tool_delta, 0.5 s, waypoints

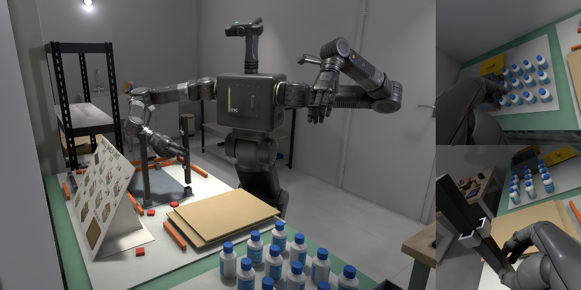R -144 381 1142, 79 49 36, 36 9 -93, 13, tips 13 37 123, 24 66 126, 5 65 125, -10 40 58, -21 38 54. L 312 191 915, 0 100 0, 51 0 86, 96, tips 15 12 123, 21 -106 124, 4 -106 125, -13 -107 122, -28 -104 102. Base. Camera 598, 0 30 95, 100 0 0

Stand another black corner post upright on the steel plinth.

R495502504493496491487t504514495i498489497m500496499r500500500l501500500 L500500500 B500500500
